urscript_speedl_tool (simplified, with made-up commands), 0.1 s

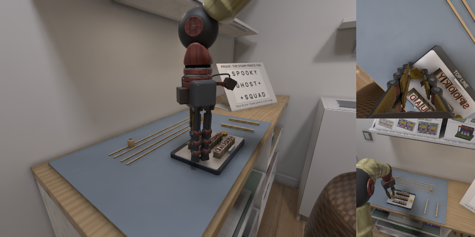R 43 209 380, 0 100 1, -26 -1 96, 28. Camera 261, -1 31 95, 100 3 0

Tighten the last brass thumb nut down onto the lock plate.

speedl(in_tool([0.000, 0.000, 0.000, 0.00, 0.00, -2.02]), a=5)
rq_move(202)
